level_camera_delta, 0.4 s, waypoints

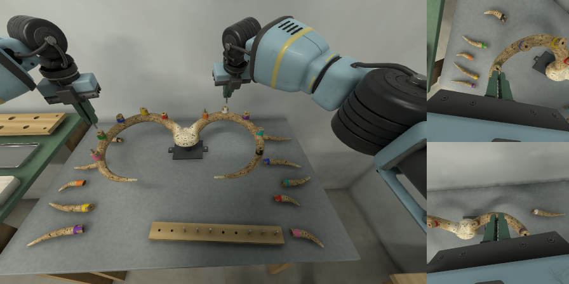R 48 308 536, -9 91 40, 98 1 20, 5. L -353 308 394, 0 100 0, 95 0 30, 4. Base. Head 0 46. Camera 537, 0 72 70, 100 0 0

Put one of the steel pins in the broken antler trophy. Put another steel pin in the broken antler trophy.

R497502499500500500496 L500502500500500500496 B499500500
